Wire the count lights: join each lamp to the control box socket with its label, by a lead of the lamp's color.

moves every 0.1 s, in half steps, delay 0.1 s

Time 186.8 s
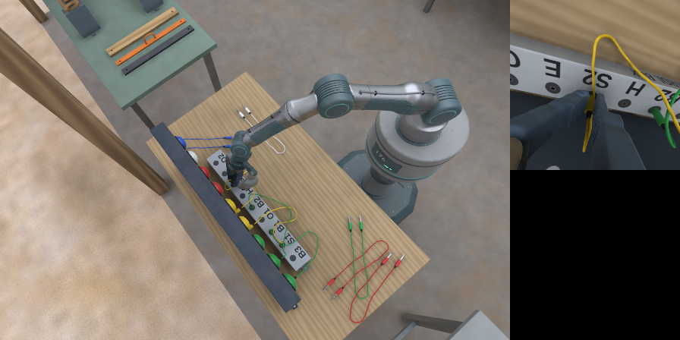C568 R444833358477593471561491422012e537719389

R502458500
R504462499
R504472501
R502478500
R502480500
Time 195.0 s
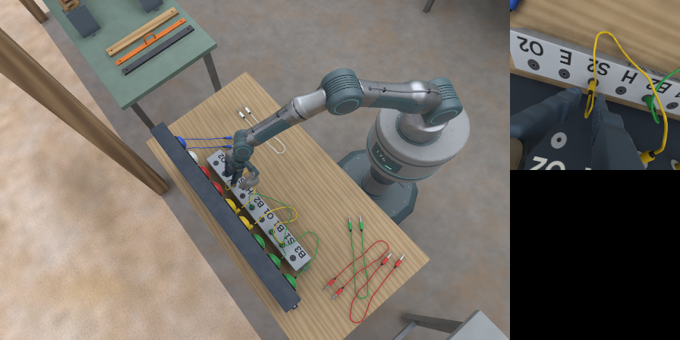C568 R444822357472593478562500421023e542711386

R524512512
R533516515
R527514516
R504508524
R481502534
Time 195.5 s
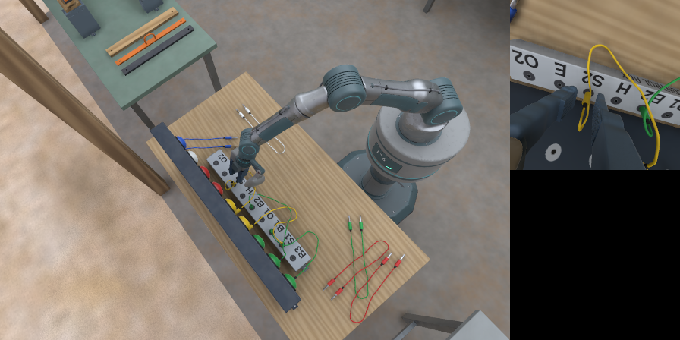C568 R449826361472593478562500421030e543709388

R468498540
R468498538
R482508523
R495518507
R502526500
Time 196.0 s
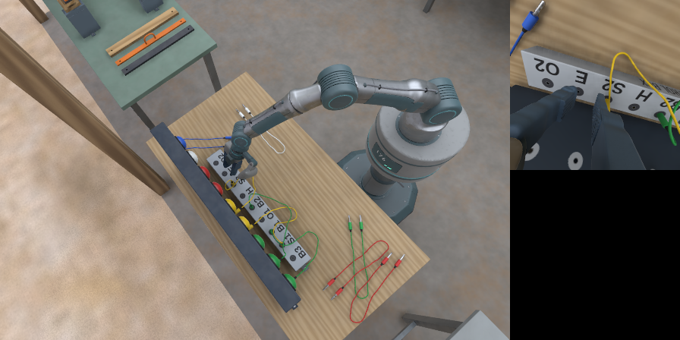C568 R442828369472594478562500421030e539714392

R502526500
R502528502
R506526499
R512514488
R522502474
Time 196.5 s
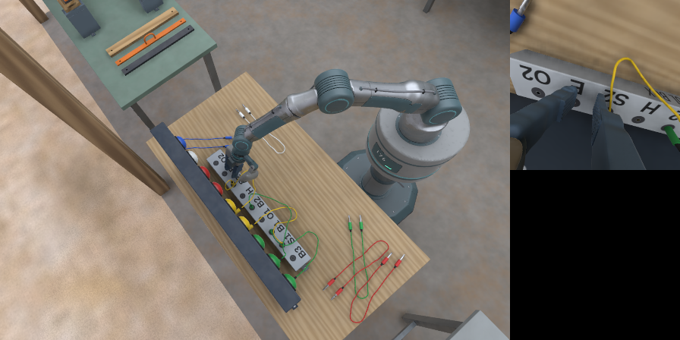C568 R443835368472594478562500421030e537718392

R527498467
R529498465
R527498467
R527498467
R529498467
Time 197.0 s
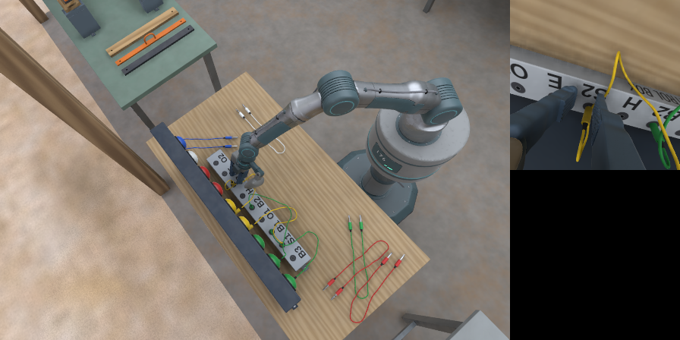C568 R449835360472594478562500421030e540714387

R525496469
R519486481
R511476492
R504466499
R501466504
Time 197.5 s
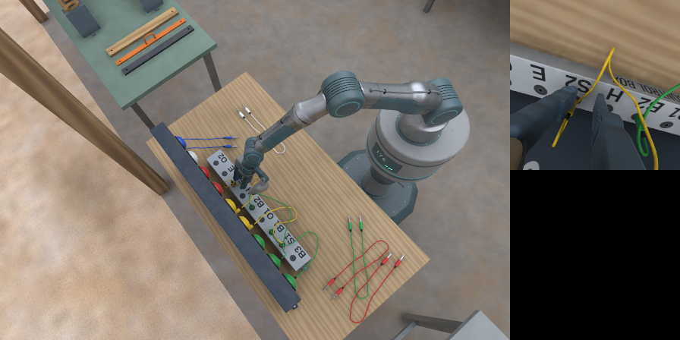C568 R452832356472593478562500421030e542711385

R493466519
R485468533
R488478526
hold
R504498499
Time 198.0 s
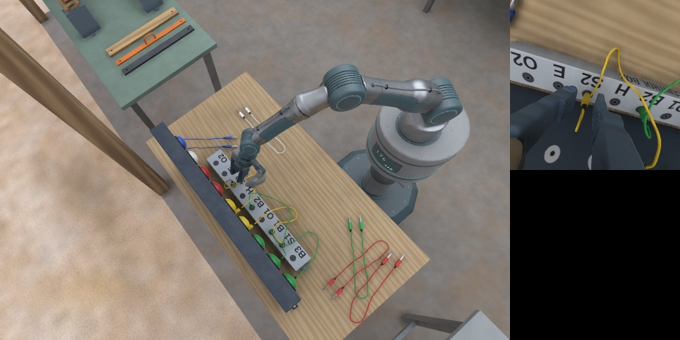C568 R450826360472593478562500421030e543708388

R504498499
R502496500500500500493
R491490495
R480482489
R475478486
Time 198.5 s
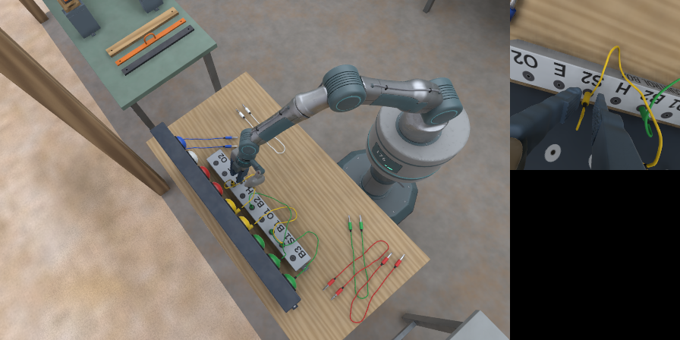C568 R448825359472594478562500421023e542709387

R477478485
R487486492
hold
hold
R502496500
hold
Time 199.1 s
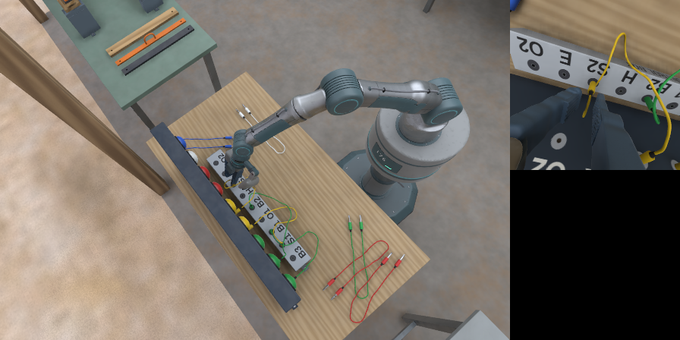C568 R444822358472594478562500421023e542711387

hold
hold
R504500499
R502504498
R502514498
R502524500
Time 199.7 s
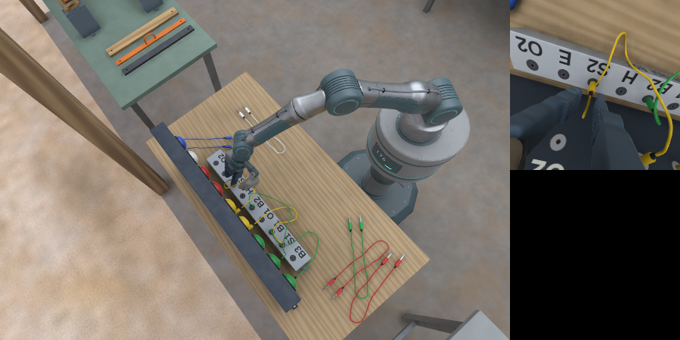C568 R444824357472594478562500421023e541712386

R504530499
R504530499
R504526499
R502520500
R502514500
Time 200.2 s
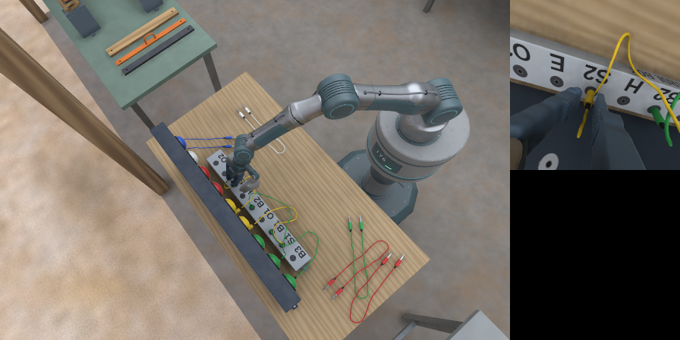C568 R444832357472594478562500421023e539717386

R502508500
hold
hold
hold
R502496502500500502477
R501496504
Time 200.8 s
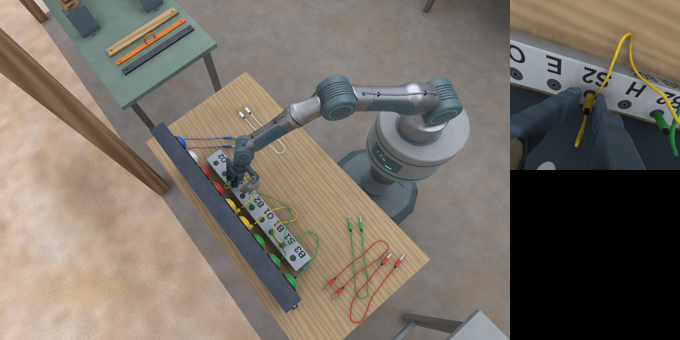C568 R444833357472593478562500421023e539717386

hold
hold
hold
R504496499500500500500
hold
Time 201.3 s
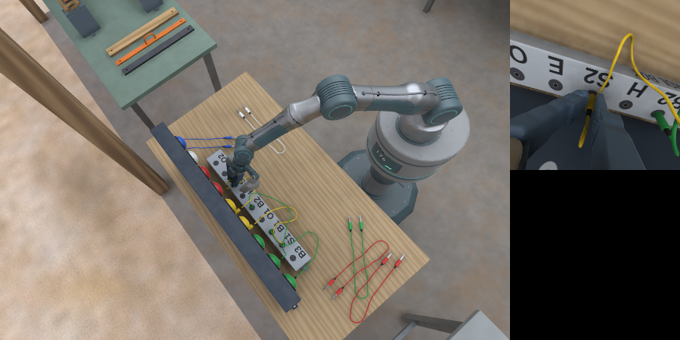C568 R443833358472593478562500421012e538718386

hold
R504500499
R504504499
R504508499
R504512499
R504514501502500498500
R504518501
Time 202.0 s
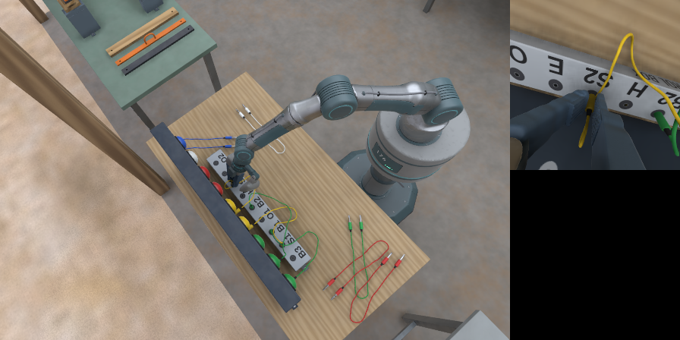C568 R443833358472593478562500421012e538718386

R504522501
R504524499
hold
hold
R506518501502500498500
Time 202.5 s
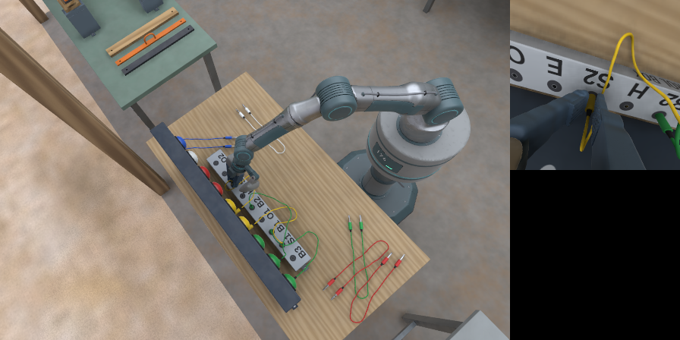C568 R443834358472593477562499421012e538719386

hold
R506516501
R506510501
R506504501502500500500
R506498501
R504494501
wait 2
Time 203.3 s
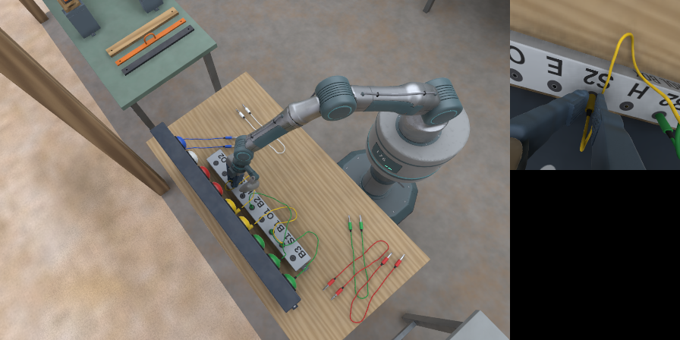C568 R443834358472594478562500421012e538718386

R504494501500500502500
hold
hold
R504494501500500500511
hold
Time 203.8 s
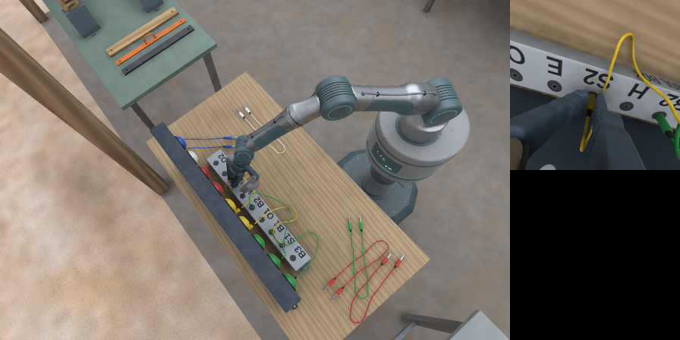C568 R443834358472593477562500421012e538718386

hold
hold
R504494499
R506486499
R512472502
